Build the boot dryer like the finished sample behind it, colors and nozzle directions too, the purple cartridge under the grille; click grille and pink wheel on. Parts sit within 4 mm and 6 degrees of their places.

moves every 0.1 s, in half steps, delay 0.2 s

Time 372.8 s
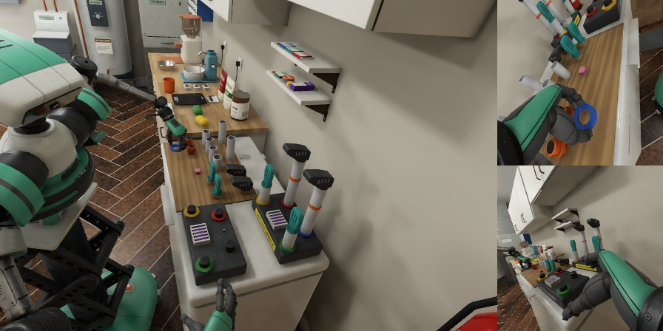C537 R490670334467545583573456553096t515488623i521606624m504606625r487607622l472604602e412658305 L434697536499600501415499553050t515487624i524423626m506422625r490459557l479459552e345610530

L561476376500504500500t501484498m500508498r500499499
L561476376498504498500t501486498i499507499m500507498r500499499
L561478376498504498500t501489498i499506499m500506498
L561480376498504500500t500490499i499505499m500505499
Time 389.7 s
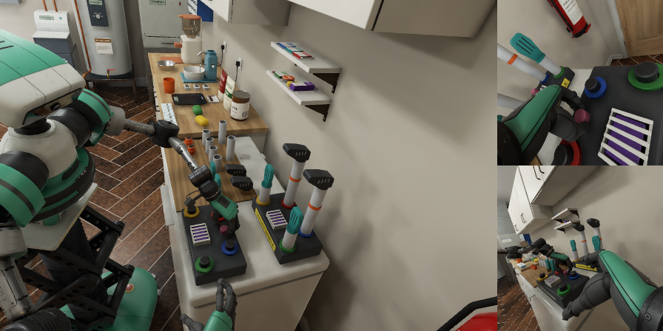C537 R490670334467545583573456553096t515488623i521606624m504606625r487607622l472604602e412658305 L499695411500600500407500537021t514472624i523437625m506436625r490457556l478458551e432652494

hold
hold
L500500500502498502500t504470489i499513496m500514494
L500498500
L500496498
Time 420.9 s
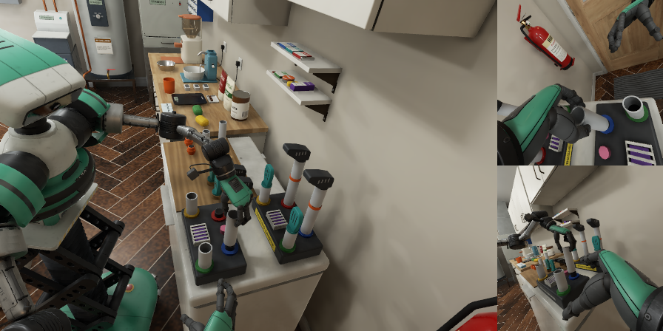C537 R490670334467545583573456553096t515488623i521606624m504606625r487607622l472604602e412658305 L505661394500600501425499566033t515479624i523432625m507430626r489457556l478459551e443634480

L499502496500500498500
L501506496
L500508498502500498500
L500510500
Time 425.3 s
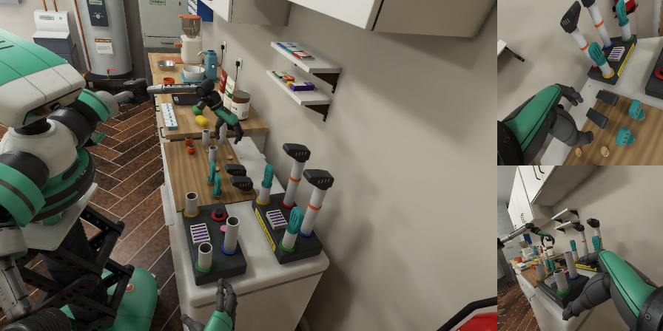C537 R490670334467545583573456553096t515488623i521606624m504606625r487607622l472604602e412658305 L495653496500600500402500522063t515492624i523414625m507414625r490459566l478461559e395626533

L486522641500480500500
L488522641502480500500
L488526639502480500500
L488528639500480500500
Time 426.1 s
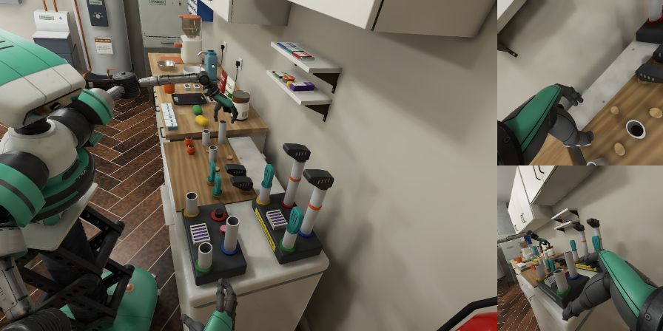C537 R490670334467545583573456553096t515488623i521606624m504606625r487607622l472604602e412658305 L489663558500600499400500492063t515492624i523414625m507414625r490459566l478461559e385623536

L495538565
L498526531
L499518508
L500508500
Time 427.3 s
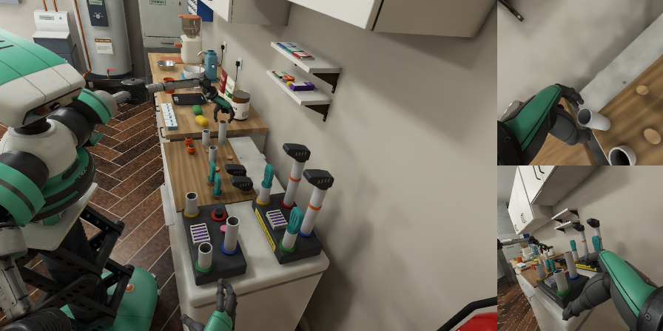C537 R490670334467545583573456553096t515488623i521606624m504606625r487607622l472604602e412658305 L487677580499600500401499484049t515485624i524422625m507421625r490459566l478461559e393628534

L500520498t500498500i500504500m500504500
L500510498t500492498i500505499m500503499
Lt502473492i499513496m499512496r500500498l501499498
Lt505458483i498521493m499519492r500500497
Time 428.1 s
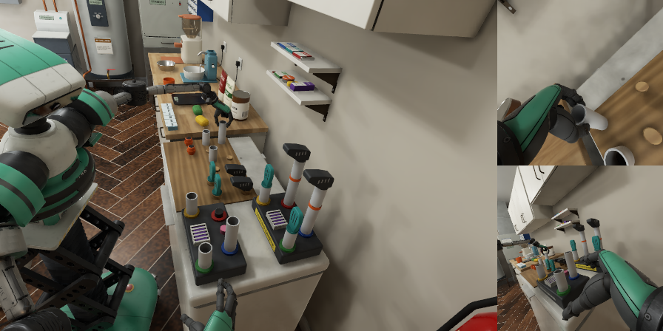C537 R490670334467545583573456553096t515488623i521606624m504606625r487607622l472604602e412658305 L487683580499600500401499484032t515476624i525429625m506430625r490459563l479460557e393629534

L500480500t503477494i497514497m501512497r500499497l500500498
L500458498502502500500t502483496i497511498m500509498l500499498
L501430490502504500500t501488497i498509498m500507498r500499497l500499498
L498410474500508500500t501491498i499506498m500504498l500499498
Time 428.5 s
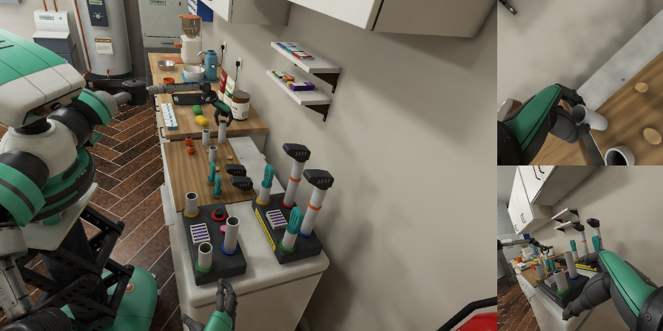C537 R490670334467545583573456553096t515488623i521606624m504606625r487607622l472604602e412658305 L487681580499600500401499484033t515477624i524429626m506430625r490459559l478460554e393629534

L500398445500512500500t501493499i499505499m500503499r500499498l500499498
L502402417500518500500t501489498i499506499
L503416396500520500500t501482496i499509498m500507498
L504430384498520500500t502473492i498514496m500512496
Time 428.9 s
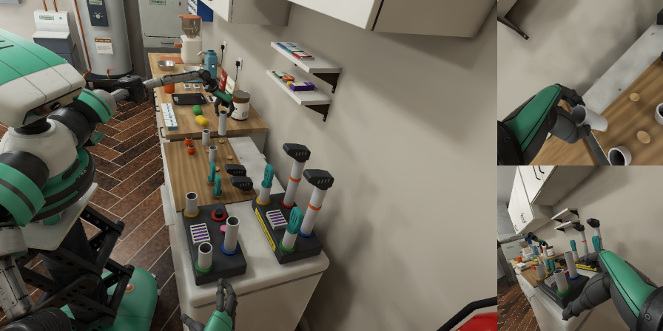C537 R490670334467545583573456553096t515488623i521606624m504606625r487607622l472604602e412658305 L487663572499600501400499491035t515479624i524429625m506430625r490458557l478459552e390625535

L504444374498520500500
L506454370498522500500i498515496
L505464366498524500500t502475493r500499499
L505468364498524500500t502476493i498514496m500511496
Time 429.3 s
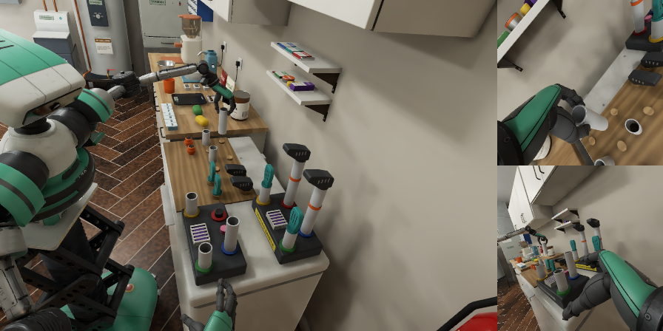C537 R490670334467545583573456553096t515488623i521606624m504606625r487607622l472604602e412658305 L488649549500600501400500505033t515478624i524430625m506431625r490458557l478458551e385621536

L505476364498524500500t502478494i498513497m500510497
L507480364498524500500t502480495i499512497m500509497
L505486364498524500500t502481496i499511498e537506493
L504490362498524500500t501482496m500508498e545508488
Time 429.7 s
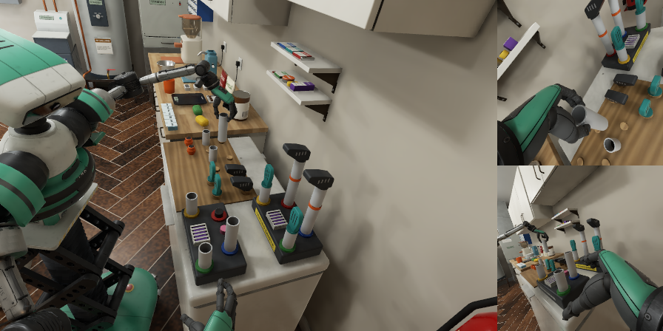C537 R490670334467545583573456553096t515488623i521606624m504606625r487607622l472604602e412658305 L489643521500600501402500522033t515478624i524430625m506431625r490457556l478458551e387622536

L504492362498524500500t501483497i498510498m500507498e550510485
L504498362498524500500t501484497i498509498e558514480
L505502364500522500500t501486497m500506498e563514475
L505506364500522500500t501487497i499508498m500505498
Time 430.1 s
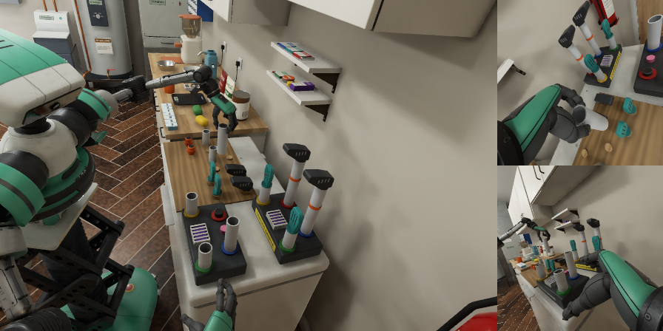C537 R490670334467545583573456553096t515488623i521606624m504606625r487607622l472604602e412658305 L491641493500600501408500538033t515479625i524430626m506431625r490457556l478458551e396624533

L507510364498522500500t501488498i499507499
L507514364498522500500
L505522366500520500500t502483496i499509498m500506498
L503530368500520500500
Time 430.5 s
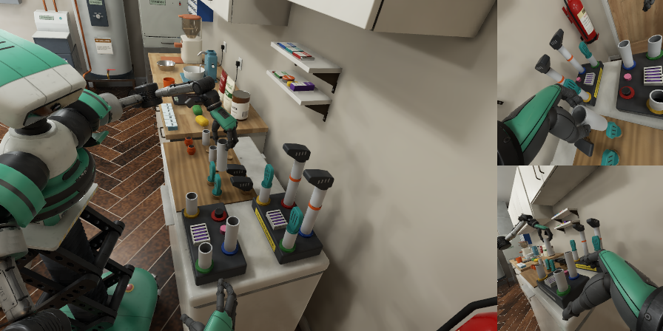C537 R490670334467545583573456553096t515488623i521606624m504606625r487607622l472604602e412659305 L492643465499600500415499552034t515479625i524430626m506431625r490457556l478458551e409627527

L502542376498518500500t501485497e555518448
L502554389498516500500e546520451
L503558421500512498500e527522466
L502558455
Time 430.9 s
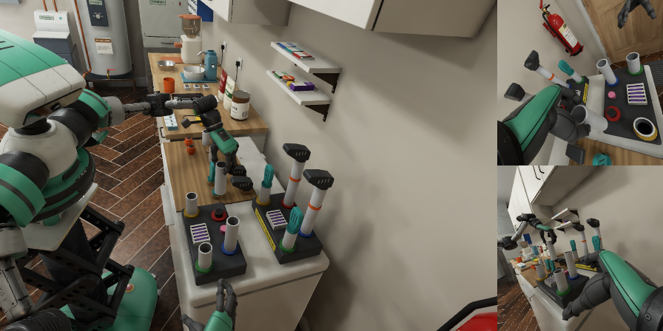C537 R490670334467545583573456553096t515488623i521606624m504606625r487607622l472604602e412658305 L493650438499600501423499563034t515479624i524430626m506431625r490457556l478458551e423631516

L502538484
L499520496
L500506502
L498504502
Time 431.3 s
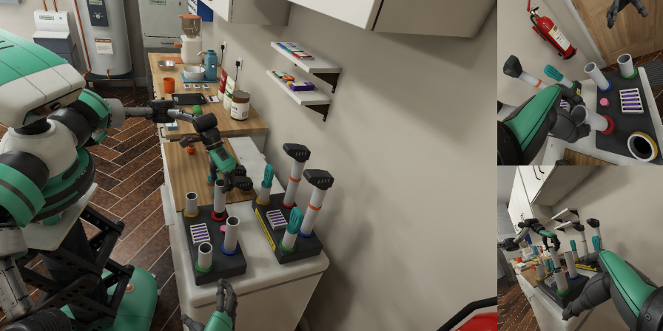C537 R490670334467545583573456553096t515488623i521606624m504606625r487607622l472604602e412658305 L493660429500600501425499566034t515479624i524430626m506431625r490457556l478458551e427635511

hold
hold
hold
L500500500498500502500
L502504500495500505500
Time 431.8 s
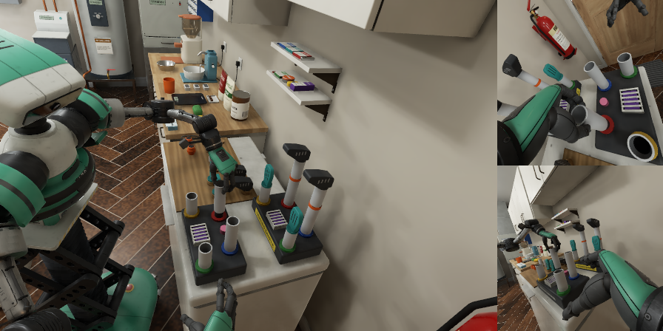C537 R490670334467545583573456553096t515488623i521606624m504606625r487607622l472604602e412658305 L493661429500600501425499566034t515479624i524430626m506431625r490457556l478458551e427636511

L504508499
L504510501498500502500
L500508500
L498508500
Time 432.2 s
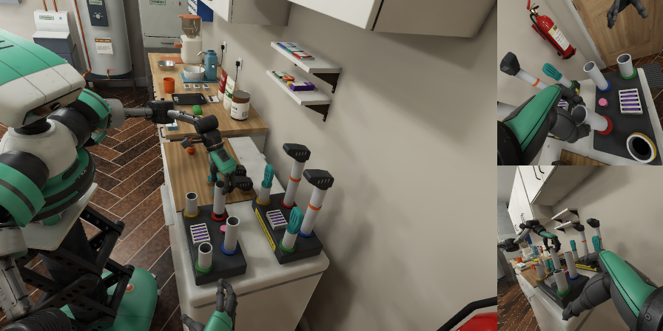C537 R490670334467545583573456553096t515488623i521606624m504606625r487607622l472604602e412658305 L494662429498600498425499566034t515479624i524430626m506431625r490457556l478458551e427636511

L498510500
L500510500
L500510500
L500510500
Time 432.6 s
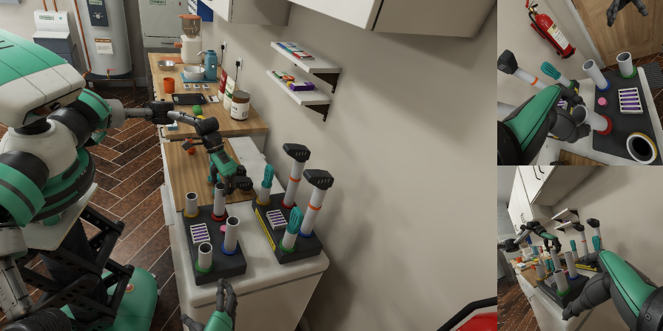C537 R490670334467545583573456553096t515488623i521606624m504606625r487607622l472604602e412658305 L494664429497600498425499566034t515479624i524430626m506431625r490457556l478458551e427637511

L500510500
L500508500
L500508500
L498508500
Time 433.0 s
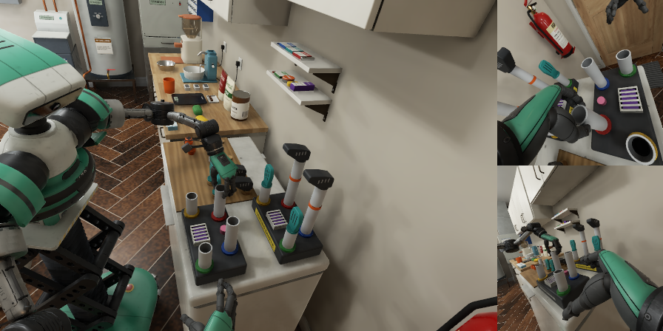C537 R490670334467545583573456553096t515488623i521606624m504606625r487607622l472604602e412658305 L494666429497600498425499566034t515479624i524430626m506431625r490457556l478458551e426638511

L498508500
hold
hold
L500502502t501492499i499505499m500503499
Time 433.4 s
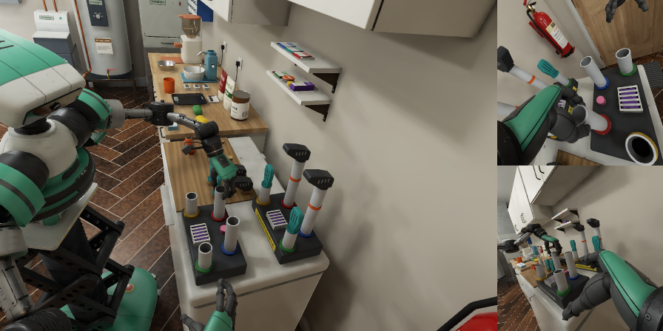C537 R490670334467545583573456553096t515488623i521606624m504606625r487607622l472604602e412658305 L494667429497600498425499566033t515479624i524430626m506431625r490457556l478458551e426639511

L500500502t501500500i500500501m500501500
L500498500t500501500i500499500m500499500
L500496500t500501500i500499500m500498500
L498488500t500502500i500498499m500497500
L498478500t500502500i500497500m500497500
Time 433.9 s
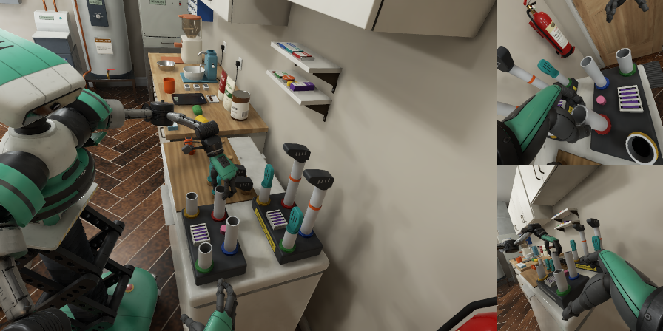C537 R490670334467545583573456553096t515488623i521606624m504606625r487607622l472604602e412658305 L494667429497600498425499566036t516480625i524429626m506430625r490457556l478458551e426639511

L500466500t500507500i500491500m500492500r500502504l501502502
L498456502t500512500i500487500m500487500r500501503l501502503
L491444523500498500500t500511500i500488499m500487500r500502507l501502506
L481440551
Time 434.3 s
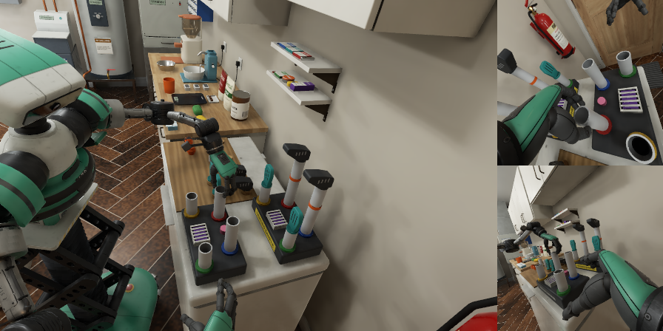C537 R490670334467545583573456553096t515488623i521606624m504606625r487607622l472604602e412658305 L494663430497600498425499566044t515483625i524424626m506425625r490457557l478459552e427637511

L467458592500496500500r500500504e442474563
L453482622500496500500r500500502l500500502
L447504637500494500500r500500502l500500502
L447518639500494500500
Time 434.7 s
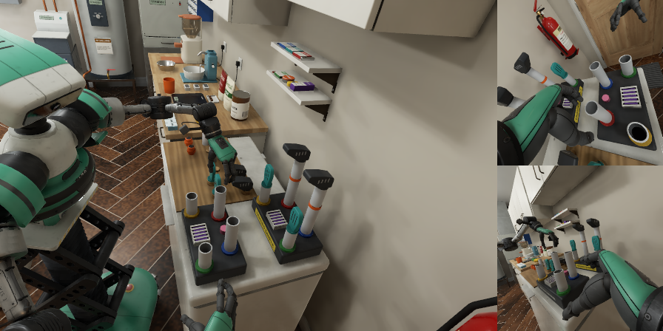C537 R491670333467545583573456553096t515488623i521606624m504606625r487607622l472604602e412658305 L490653439497600498424499565066t515494625i524413625m506413625r490459563l479461557e422633517

L449528637502494500500
L449534635502494500500r500501501
L448538633
L451542634500494502500
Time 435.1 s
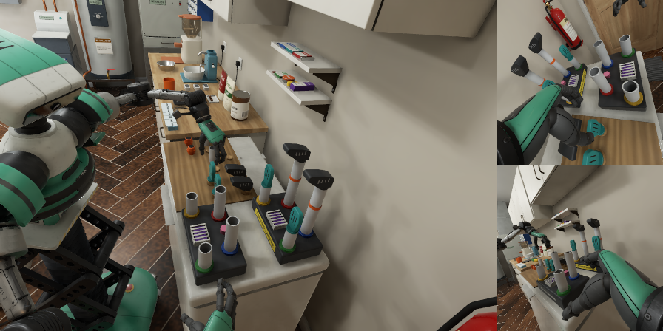C537 R490670334467545583573456553096t515488623i521606624m504606625r487607622l472604602e412658305 L479656467499600498421500562067t515495625i524413625m506412625r490459565l479461559e396627533

L452546632502494502500e399442502
L452548632502494500500e412456494
L452550630502494500500
L452554630500494500500
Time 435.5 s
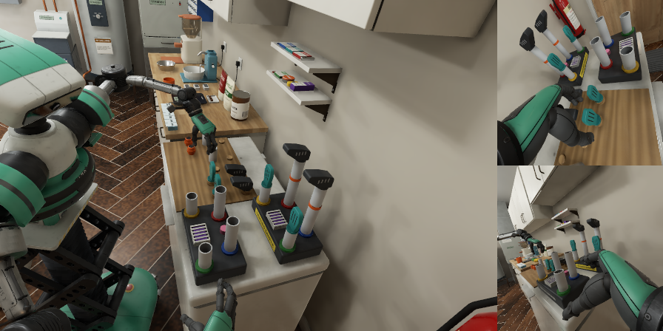C537 R490670334467545583573456553096t515488623i521606624m504606625r487607622l472604602e412658305 L469664494498600499419500559067t515495625i524413625m506412625r490460566l479461559e372615537

L452556628500494500500
L453560626502494500500
L455564620502496500500
L457568611502496500500
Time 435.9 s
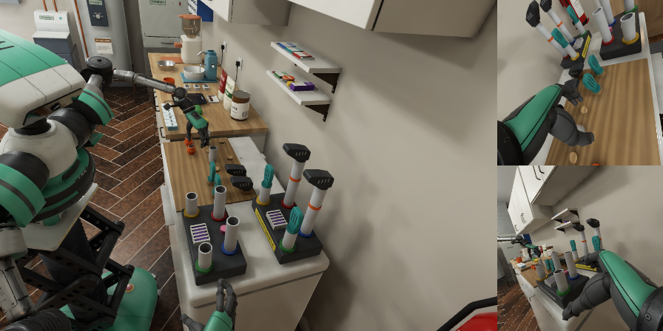C537 R490670334467545583573456553096t515488623i521606624m504606625r487607622l472604602e412659305 L459675521499600498416500555067t515495625i524412625m506412625r490460566l479461559e359610534

L468564585
L480556555
L492538525
L497520508
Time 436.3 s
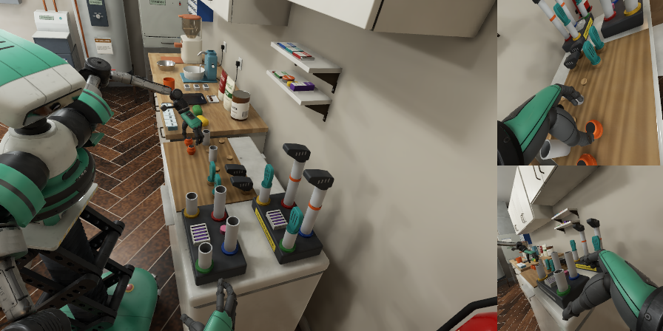C537 R490670334467545583573456553096t515488623i521606624m504606625r487607622l472604602e412659305 L450689543500600499415500552067t515495625i524413625m506412625r490460566l479461559e357612534

L500506500
L500502498
hold
L500500500
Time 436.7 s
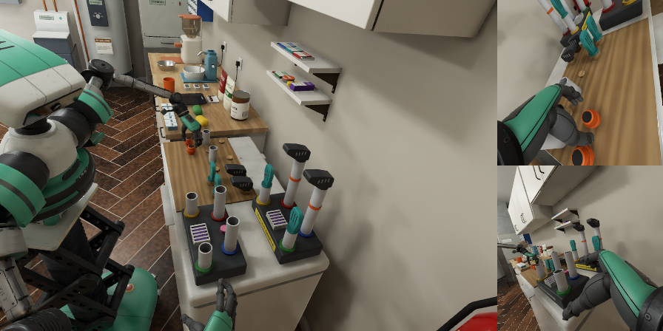C537 R490670334467545583573456553096t515488623i521606624m504606625r487607622l472604602e412659305 L449694547500600499415500552067t515495625i524412625m506412625r490460566l479461559e359613535

hold
hold
L502514498502498500500t500498500i499504500m500503500
L502530498t500493500i499510500m500508500
L500540498t500489500i500513500m500512500
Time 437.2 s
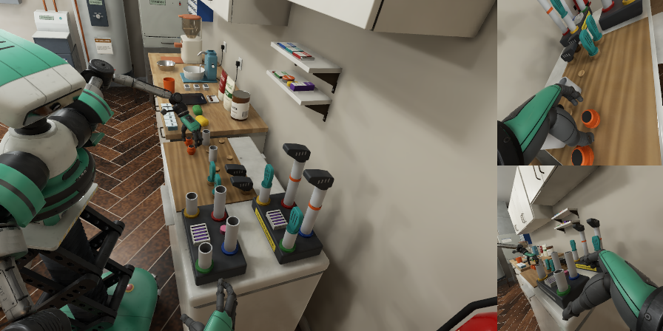C537 R490670334467545583573456553096t515488623i521606624m504606625r487607622l472604602e412659305 L449694547500600500415500552067t515495625i524413625m506412625r490460566l479461559e359613535

L500540500t500489500i500512500m500512500
L500532500t500490500i500505500m500505500
L500522500t500497500i500503500m500505500
L500510500t500501500i500500501m500501500
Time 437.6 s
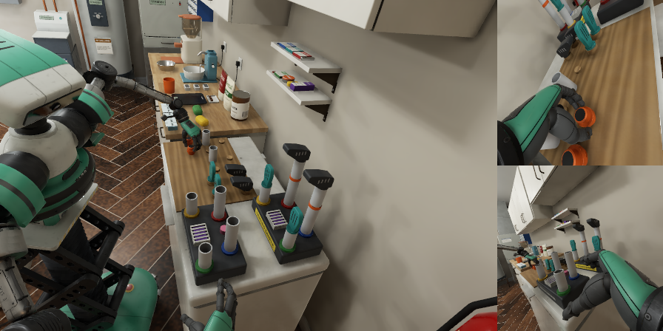C537 R490670334467545583573456553096t515488623i521606624m504606625r487607622l472604602e412659305 L449702547500600500414499552042t515483625i524427625m506425625r490460566l479461559e361615536

Lt501484496i499509498m500510497r500500498l500500499
Lt503465489i498517496m499517494r500500497l501500497
Lt504456483i498521493m499521492r500500497
Lt503462486i498519494m500519493r500500497l501499497
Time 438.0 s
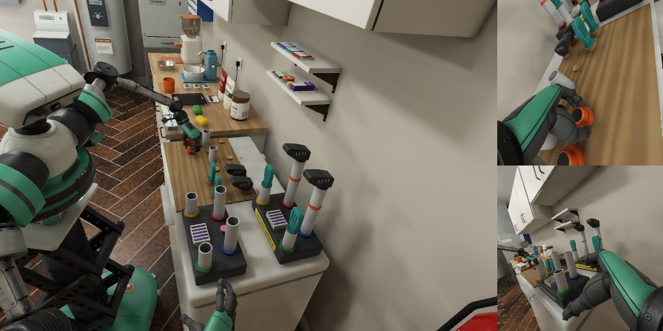C537 R490670334467545583573456553096t515488623i521606624m504606625r487607622l472604602e412659305 L449704547500600500414500552038t516481624i524429625m506427625r490460565l478461559e362616536

Lt502464487i498520494r500500497
Lt501471491i498516496m500516495r500500497l500500498
L500492500t501479495i498512498m500512497r500500497l500500498
L501482496t501484497i498509499m500509498l500500498
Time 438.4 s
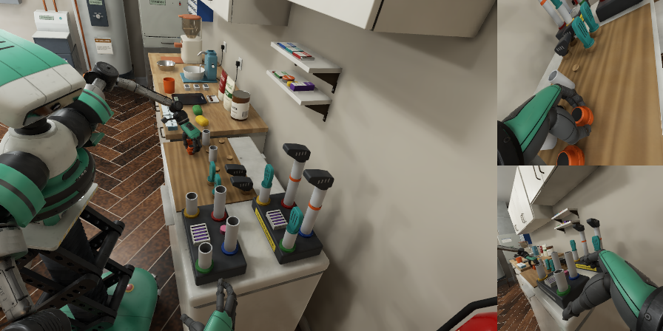C537 R490670334467545583573456553096t515488623i521606624m504606625r487607622l472604602e412659305 L449704547500600500414500552036t516480624i525429625m507428625r490460561l479460555e362616536

L509462477t501489498i499507499m500507498r500499497l500499498
L517444449500502500500t500492499i499505499m500506499l500499498
L529432417t500493499i499504499m500505499
L537430394500504500500r499498499l500499499
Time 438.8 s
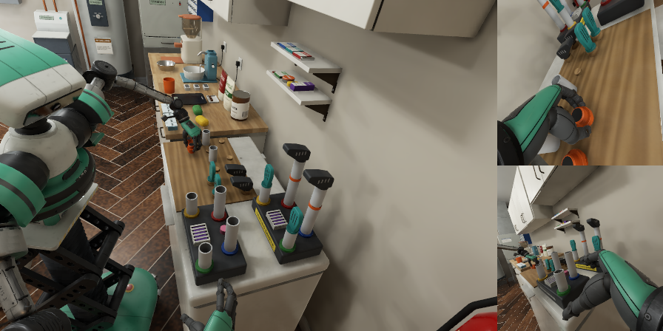C537 R490670334467545583573456553096t515488623i521606624m504606625r487607622l472604602e412659305 L451699544500600500414500552038t515481624i524429626m506428625r491460558l479460553e361615536

L541432381t501488498i499505499m500506498
L543436379498504500500t501484497i499507498m500507498
L543440379498504500500t501482496i499508498m500509497
L545444376498504500500t502481496r500499499
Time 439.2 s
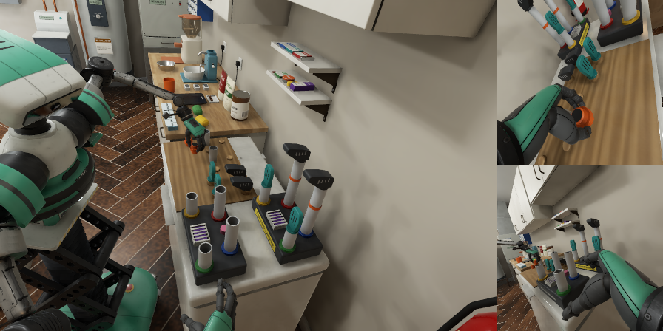C537 R490670334467545583573456553096t515488623i521606624m504606625r487607622l472604602e412659305 L458685522500600501416499554039t515482624i524429626m506428625r490458557l478458551e360610535

L543446377500504500500t502480496i499509498m500510497
L545446374500504500500t502479496i499510498
L545446374498504500500
L545448374498504500500t501480496
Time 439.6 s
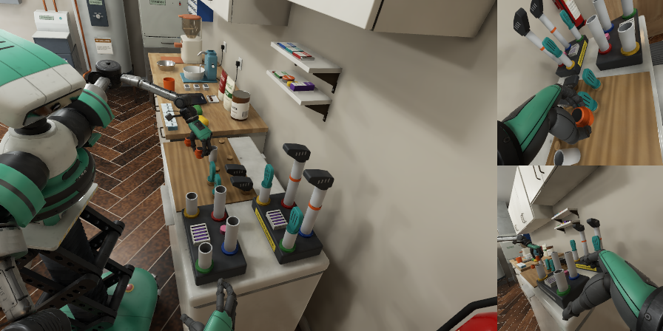C537 R490670334467545583573456553096t515488623i521606624m504606625r487607622l472604602e412659305 L468674497500600501418499557038t516481624i524429625m507428625r490457556l478458551e368613536

L545450374498506498500t501481496i498509498e613562482
L545452374t501483496i498508498m499509497e619556469
L546454372500504498500t501484497e627544454
L544458372500504500500t501485498i499507499m500508498
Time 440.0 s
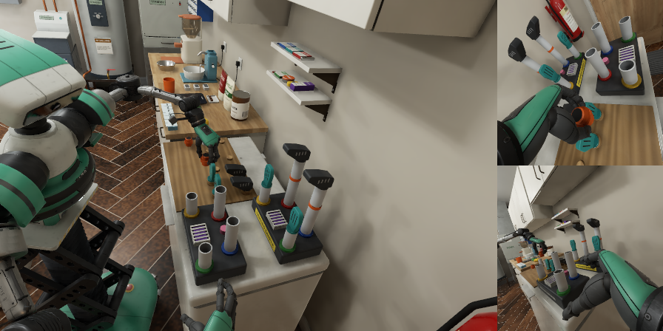C537 R490670334467545583573456553096t515488623i521606624m504606625r487607622l472604602e412658305 L477663471500600500420500560038t516481624i524429625m507428625r490457556l478458551e388625535

L546458370500506500500t501482497i499508499
L546460370t501481496i499509498m500509497
L544462368500506498500t501483496i499509498m500509497
L544466368t501485497i499507498m500508498
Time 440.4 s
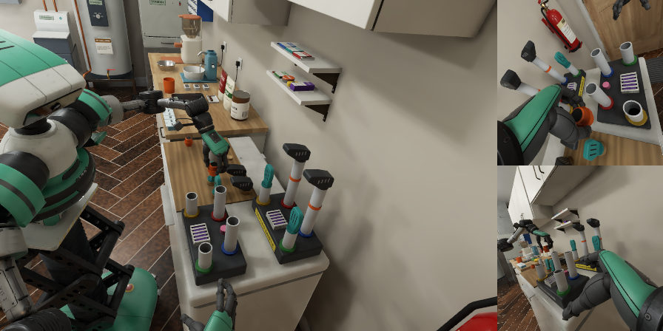C537 R490670334467545583573456553096t515488623i521606624m504606625r487607622l472604602e412658305 L487655445499600501422499562038t516481625i524429626m506428625r490457556l478458551e414633524

L545470366498504498500t500487497m500507498e583482391
L545478366498504500500e571476389
L546490368500504498500t501483497i499508499m500508498e556478387
L543506379500504498500t501479496i499509498m500510497e543486391
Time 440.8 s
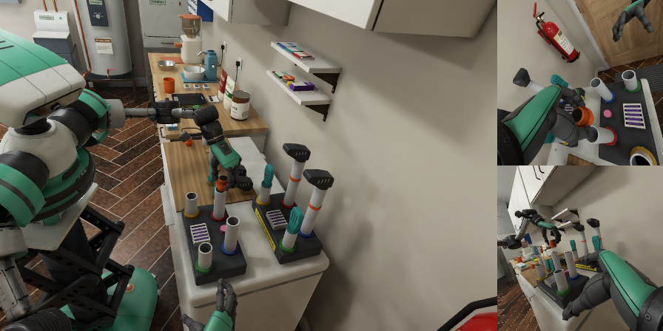C537 R490670334467545583573456553096t515488623i521606624m504606625r487607622l472604602e412658305 L495649421499600501423499564038t516482624i524429625m506428625r490457556l478458551e434632502

L533524408t502477495i498511498m500511497
L520540445t501478495
L509536478t501481496i498510498m500510497
L503520495t501482497i499509498
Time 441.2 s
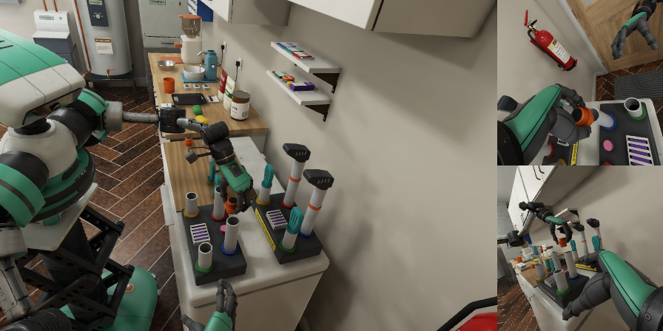C537 R490670333467545583573456553096t515488623i521606624m504606625r487607622l472604602e412658305 L504650395499600501425499566037t516481624i524429626m506428625r490457556l478458551e444628481

L500508502t501484497i499508498m500509497
Lt501485497i499507498m500508497
L500502500t501486498m500507498
hold
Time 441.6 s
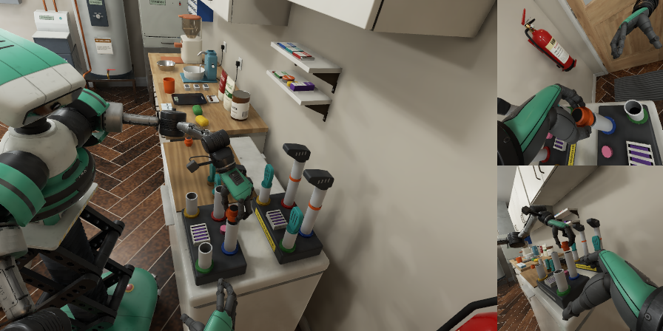C537 R490670334467545583573456553096t515488623i521606624m504606625r487607622l472604602e412658305 L505654394500600500425500566038t516482624i524430626m506428625r490457556l478458551e444630479

Lt501483497m500508498
Lt501481496i499508498m500509497
hold
L502504500
L504508497
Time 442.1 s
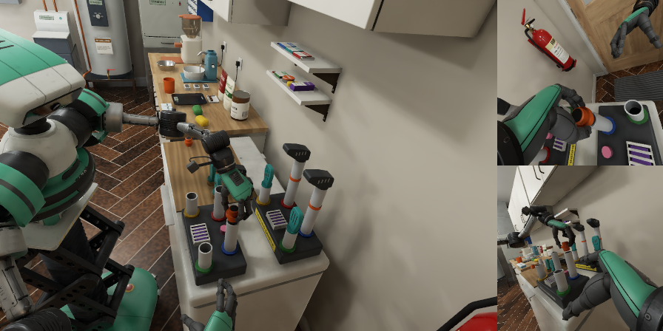C537 R490670334467545583573456553096t515488623i521606624m504606625r487607622l472604602e412658305 L505654394500600500425500566038t516482624i524430625m506428625r490457556l478458551e444631479

L504510497
L500510500
L498510500
L498510500
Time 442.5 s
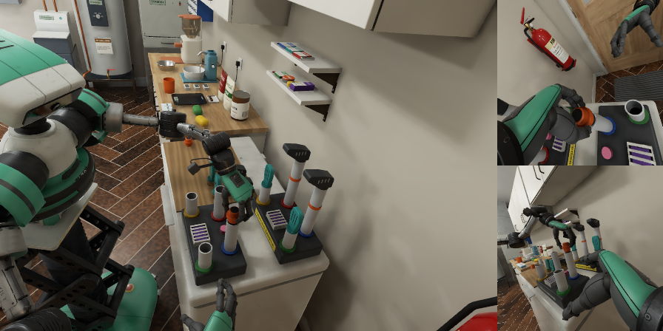C537 R490670334467545583573456553096t515488623i521606624m504606625r487607622l472604602e412658305 L506656394500600500425500566038t516482624i524430625m506428625r490457556l478458551e444631478

L500510500
L500510500
L500512502
L500512502
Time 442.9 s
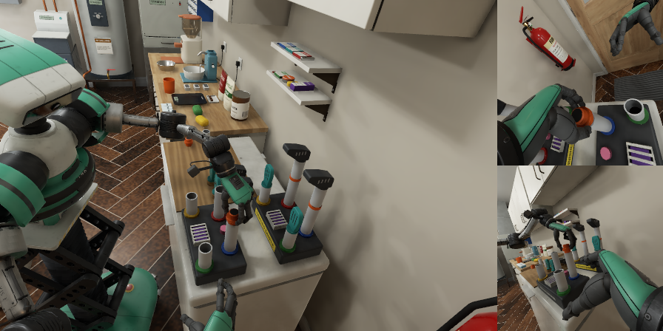C537 R490670334467545583573456553096t515488623i521606624m504606625r487607622l472604602e412658305 L505658393500600500425500566038t516482624i524430625m506428625r490457556l478458551e444632479

L500510500
L500508500
L500506500
hold
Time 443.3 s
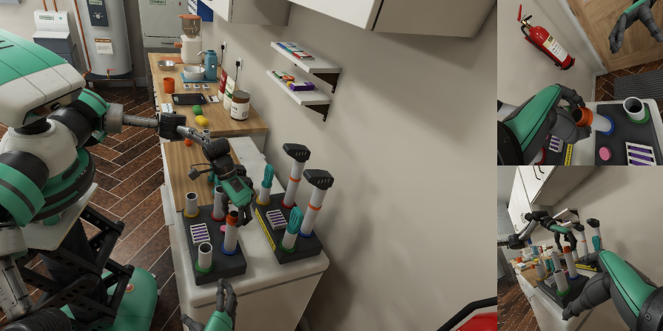C537 R490670334467545583573456553096t515488623i521606624m504606625r487607622l472604602e412658305 L506660394500600500425500566038t516482624i524430625m506428625r490457556l478458551e444634479

hold
L500502500t500490499i499504500m500505499
L500500500t500501500i500501500m500501500
Li500499500m500499500
L500496500t500501500i500498500m500498500
L498488500t500501500i500497500m500497500
L498476500t500502500i500497500m500497500
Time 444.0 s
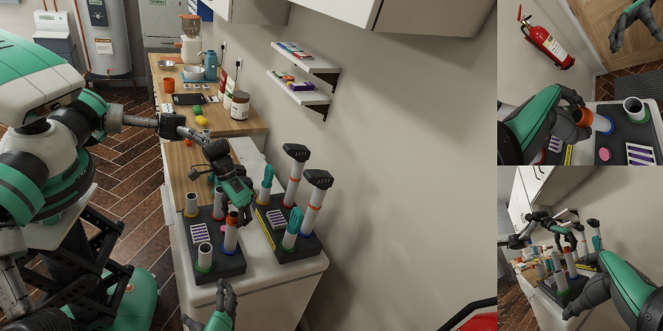C537 R490670334467545583573456553096t515488623i521606624m504606625r487607622l472604602e412658305 L506661394500600500425500566041t516484624i524429625m506427625r490457556l478458551e443634479

L498464500t500507500i500491500m500491500r500501504l500501501
L499456504t500511500i500486500m500487500l501502505
L490454530t500508500r500502507l500501504
L478458560l500501503
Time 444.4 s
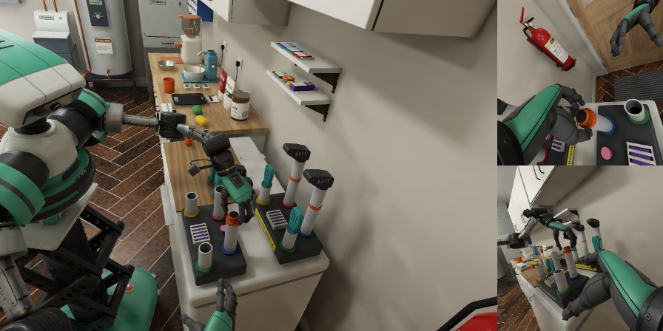C537 R490670334467545583573456553096t515488623i521606624m504606625r487607622l472604602e412658305 L505656394500600500425500566052t515488625i524422626m506420625r490458558l478459552e444632478

L466474598500498500500r500500503l500500502e474496589
L455488624r500500502
L451502636500496502500r500500502l500500502
L451508636500496502500
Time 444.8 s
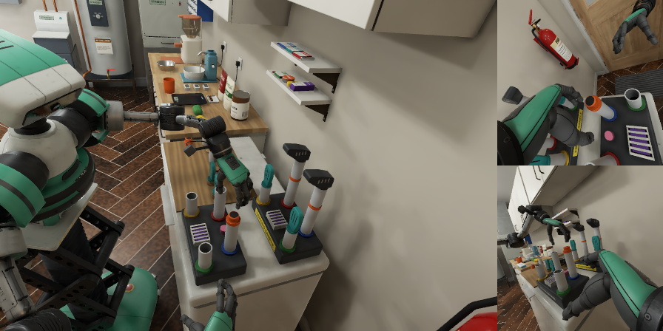C537 R490670333467545583573456553096t515488623i521606624m504606625r487607622l472604602e412658305 L501649408500600500424500565067t515494625i524412625m506412625r490459564l478460556e441630488

L451516636502496502500l500500502
L451520636502496502500r500501501e404500605
L451522634l501500501e395490596
L451522634500496502500
